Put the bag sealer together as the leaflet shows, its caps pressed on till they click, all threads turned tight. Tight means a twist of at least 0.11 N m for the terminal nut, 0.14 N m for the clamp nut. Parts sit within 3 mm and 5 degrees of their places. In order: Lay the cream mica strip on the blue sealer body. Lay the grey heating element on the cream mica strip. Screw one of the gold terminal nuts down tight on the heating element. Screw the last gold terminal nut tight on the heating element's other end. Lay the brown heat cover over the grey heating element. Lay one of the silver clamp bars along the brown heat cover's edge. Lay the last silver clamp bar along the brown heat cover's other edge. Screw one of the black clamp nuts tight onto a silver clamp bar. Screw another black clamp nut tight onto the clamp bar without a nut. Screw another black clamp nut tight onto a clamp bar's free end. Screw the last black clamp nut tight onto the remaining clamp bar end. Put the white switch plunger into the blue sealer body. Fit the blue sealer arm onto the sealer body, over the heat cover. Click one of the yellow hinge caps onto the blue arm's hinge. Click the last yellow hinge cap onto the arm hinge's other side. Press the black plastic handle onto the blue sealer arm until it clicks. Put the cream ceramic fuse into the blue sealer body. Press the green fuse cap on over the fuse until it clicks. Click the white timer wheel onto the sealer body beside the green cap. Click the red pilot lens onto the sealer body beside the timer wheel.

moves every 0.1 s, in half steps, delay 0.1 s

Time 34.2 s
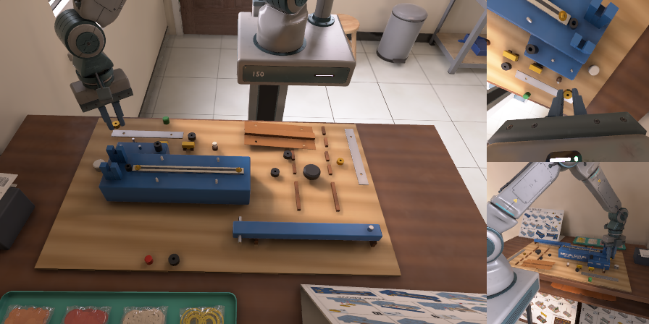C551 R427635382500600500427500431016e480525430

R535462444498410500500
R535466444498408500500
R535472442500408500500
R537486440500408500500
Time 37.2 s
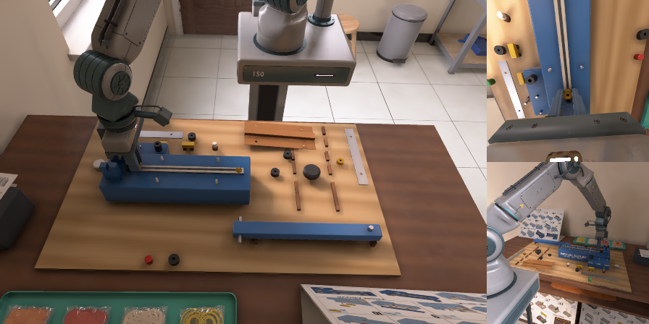C551 R443639357500600499480499402016e482532420

R500500500500614500500e535500474
R500500500500614500500
R500500500502614500500
R500500500502614500500
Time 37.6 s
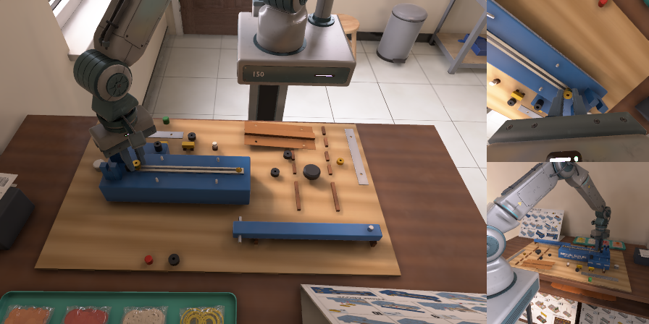C551 R443639357500600499414499449016e489532415

R500500500500614500500
R500500500500614500500
R500500500500614500500
R500500500500616500500
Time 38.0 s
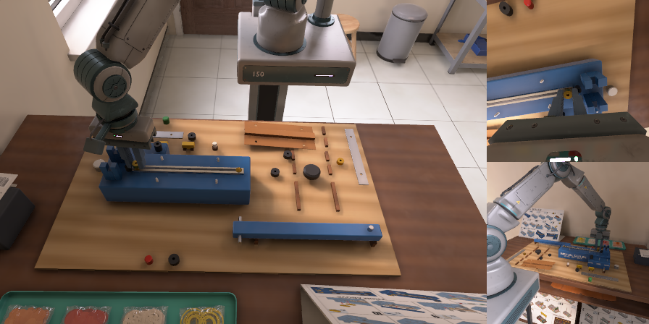C551 R443639357500600499404500529016e495533411

R500500500500616500500
R500500500500614500500
R500500500500614500500
R500500500500614500500e533518474
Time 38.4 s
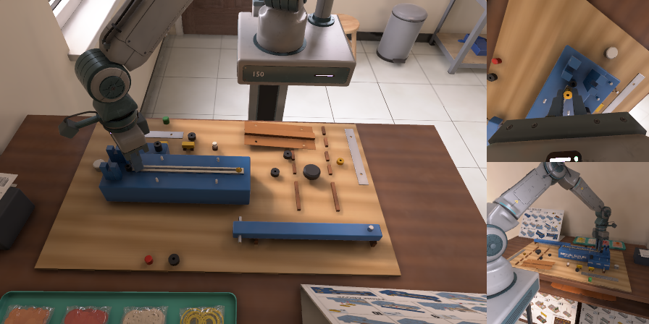C551 R443639357500600499458501591016e500535406

R500500500500614500500
R500500500500614500500
R500500500500614500500
R500500500500616500500
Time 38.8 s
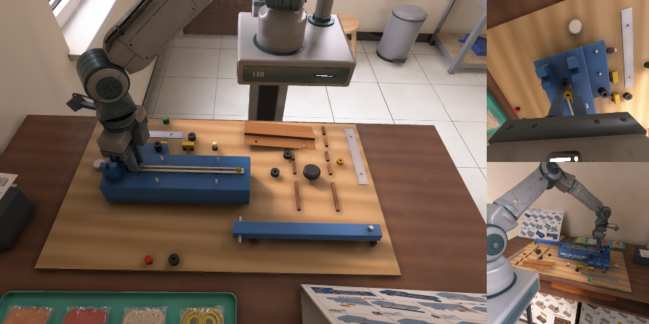C551 R443639357500600499539501592016e507539401

R500500500500616500500
R500500500500614500500
R500500500500614500500
R500500500502614500500
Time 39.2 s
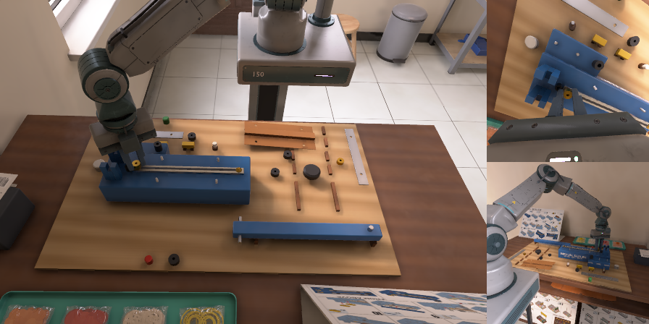C551 R443639357500600499594500533016e512543398

R500500500502614500500e525530477
R500500500500612500500
R500500500500602502500
R500500500500584502500
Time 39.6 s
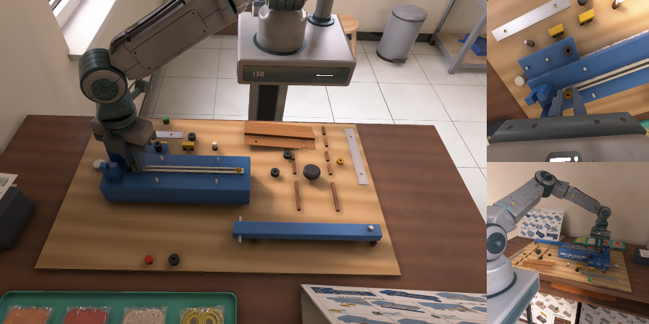C551 R443639357500600500590500456016e516549394

R500500500500548500500
R500500500500518500500
hold
hold
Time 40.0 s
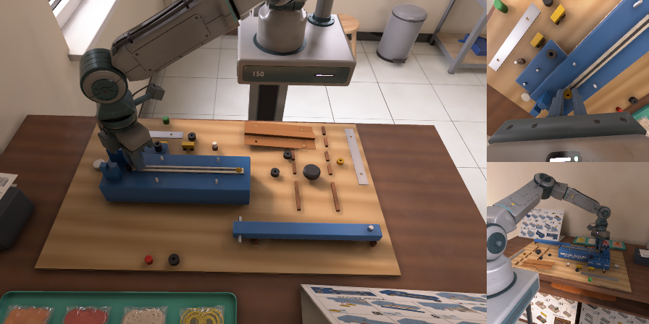C551 R443639357500600500578500437016e517550393

R500500500500468500510
R500500500500434500500
R500500500500408500500e487482511
R500500500500394500500
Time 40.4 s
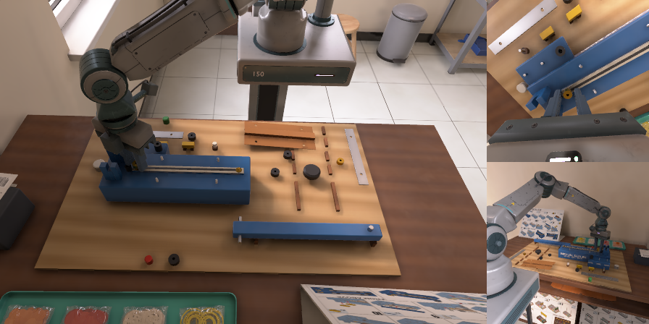C551 R443639357500600500596500473026e515547394

R500500500500386500500
R498498502500386500500
R500498500500386500500
R500500500500386500500
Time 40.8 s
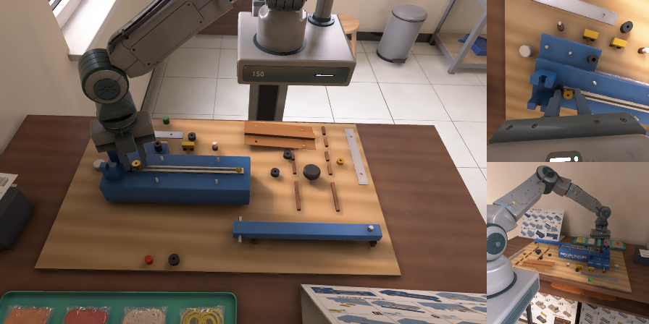C551 R443639357499600500585501552026e511542398

R500500500500386500500e479482517
R500500500500386500500
R500500500500386500500
R500500500500386500500
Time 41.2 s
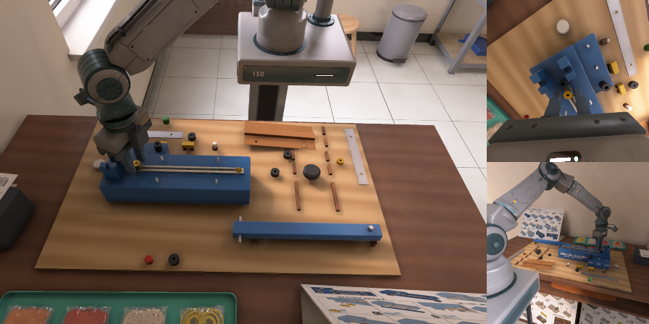C551 R443639357499600499519501598026e506538402

R500498502500386500500
R500500500500386500500
R500500500502386500500
R500500500502388500500
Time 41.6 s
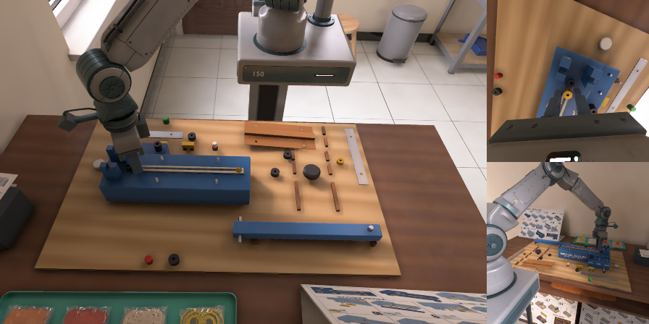C551 R443639357499600500440500580026e499535407

R500498500500388500500
R500498500500386498500e475492519
R500500500500386500500
R500500498500386500500
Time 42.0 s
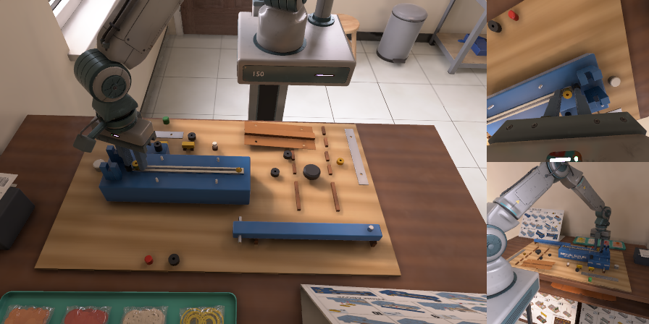C551 R443639357500600500401500510026e494533411

R500500500500386500500
R500500502500386500500
R502500500500386500500
R502500500500386500500
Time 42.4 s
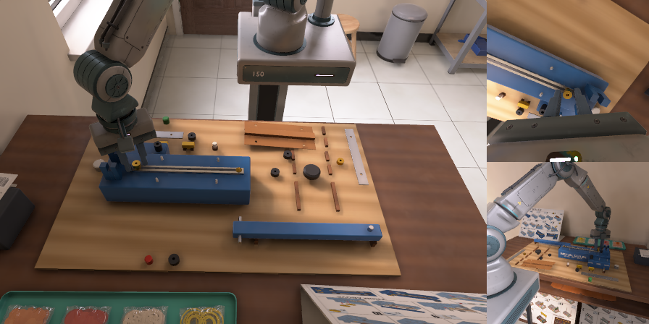C551 R443639357499600499425499433026e487532416

R500500500500388500500
R500500500500390500500
R500500500500408500500
R500500500500434500482
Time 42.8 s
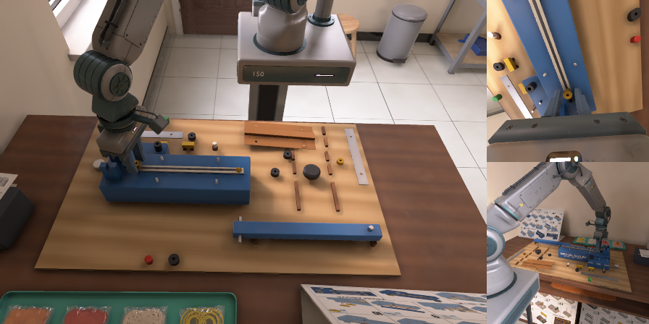C551 R443639357499600499493499400026e481532420

R500500500500486500500
R500500500500538500500
R500500500500580500500
R500500500500604500500
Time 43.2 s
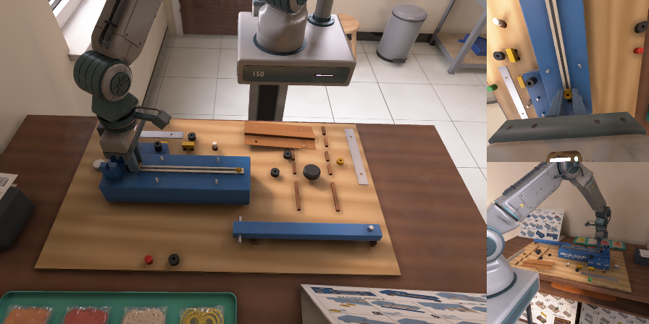C551 R443639357499600499476499403016e482532420

R500500500500612500500e535500474
R500500500500614500500
R500500500500614500500
R500500500500614500500
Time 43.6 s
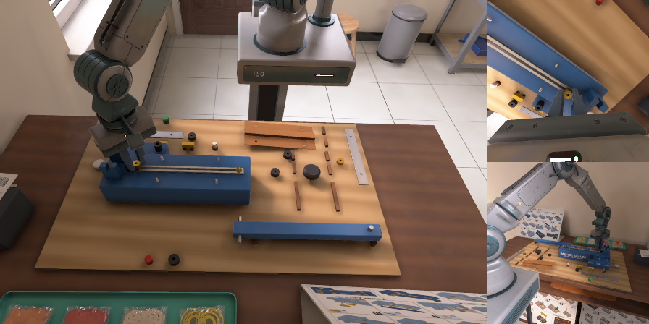C551 R443639357500600499412499452016e489532415

R500500500500614500500
R500500500500614500500
R500500500500614500500
R500500500500614500500
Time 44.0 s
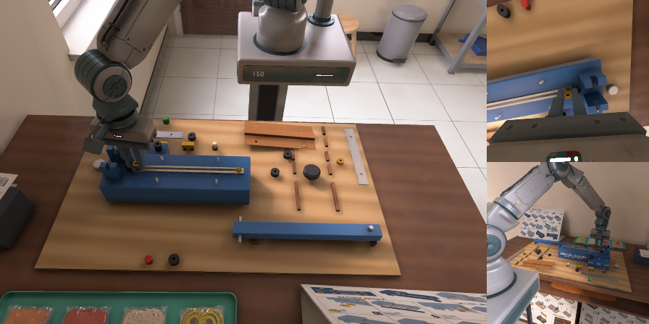C551 R443639357500600499405500532016e495533410

R500500500500612500500
R500500500500612500500
R500500500500614500500
R500500500500614500500
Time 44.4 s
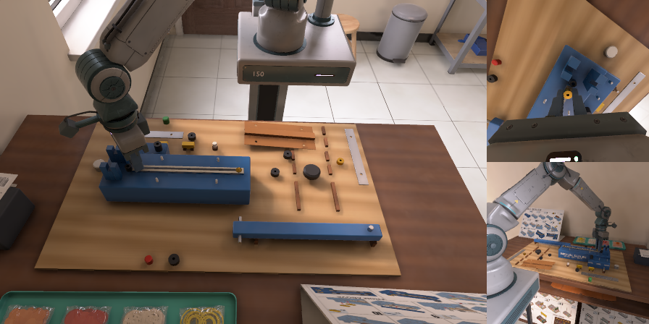C551 R443639357500600499460501591016e501535406

R500500500500614500500e533520474
R500500500500614500500
R500500500502614500500
R500500500502614500500
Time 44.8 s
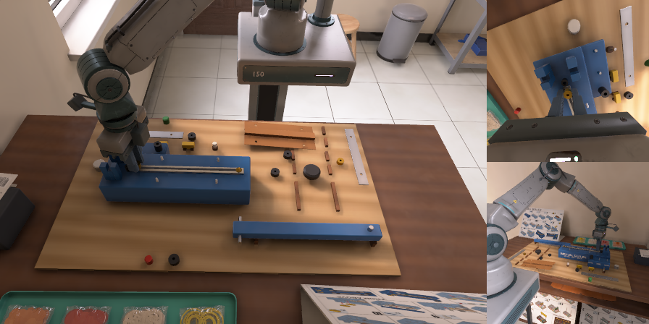C551 R443639357500600499540501592016e507539401

R500500500500614500500
R500500500500614500500
R500500500500614500500
R500500500500614502500
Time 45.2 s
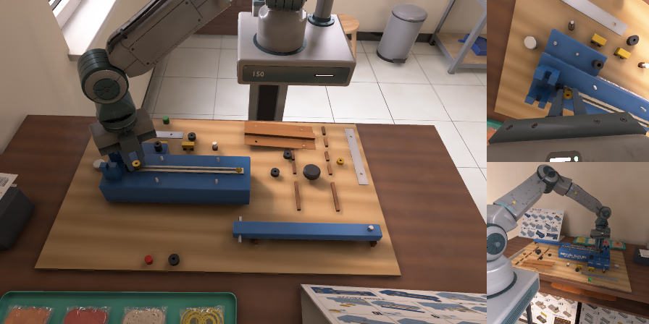C551 R443639357500600499595500532016e512544397

R500500500500614502500
R500500500500612500500e523530479
R500500500500600500500
R500500500502582500500
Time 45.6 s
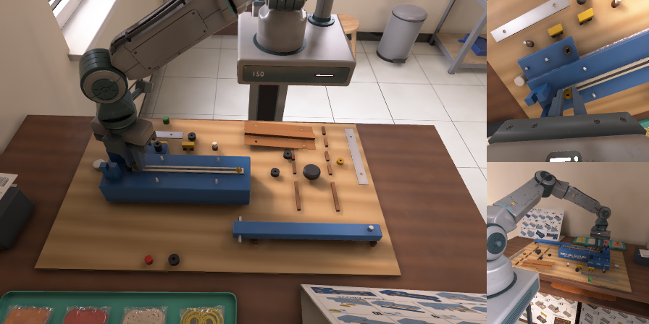C551 R443639357500600499589500455016e517549393

R500500500502548500500
hold
R500500500500502500500
hold
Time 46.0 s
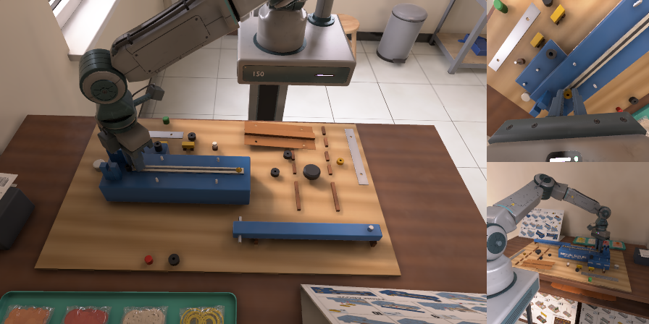C551 R443639357500600500578500437016e517550393

R500500500500494500510
R500500500500468500500
R500500500500436500500
R500500502500410500500
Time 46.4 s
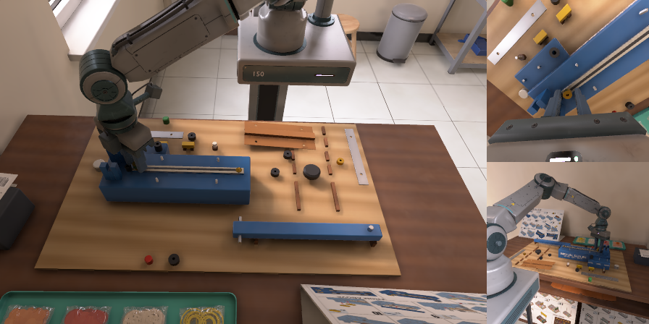C551 R443640357500600500590500457026e516549394

R500500502500394500500
R500500500500388500500e483478515
R500498500500386500500
R500498500500386500500
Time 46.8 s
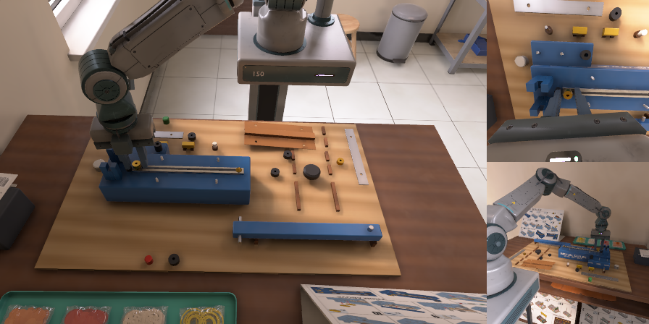C551 R443640357499600500594500534026e512544397

R500500500500386500500
R500500500500386500500
R500500500500386500500
R500498500500386498500e475484519
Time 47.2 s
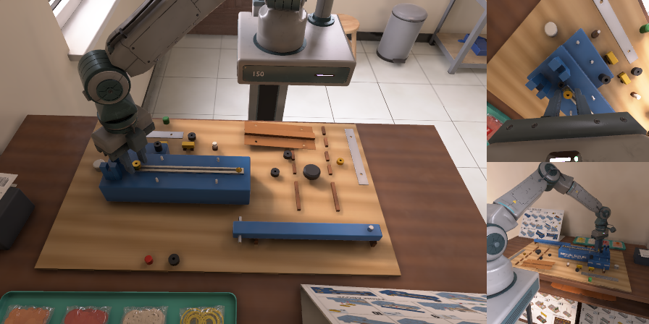C551 R443639357499600500539501592026e507539401

R500500500500386498500
R500500500500386500500
R500500502500386500500
R500498500500386500500
